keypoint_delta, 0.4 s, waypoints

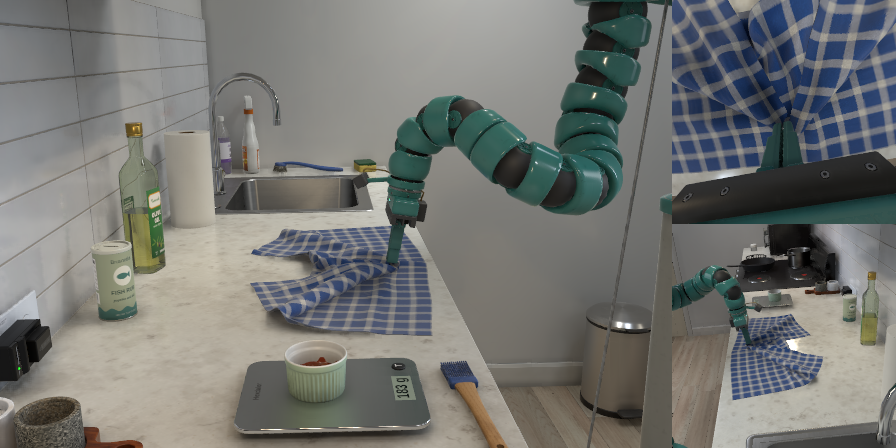R 101 380 1237, -17 98 0, -1 0 100, 2. Camera 1327, -1 25 97, 100 2 0

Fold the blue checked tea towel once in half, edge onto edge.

R499500500499500506499499497
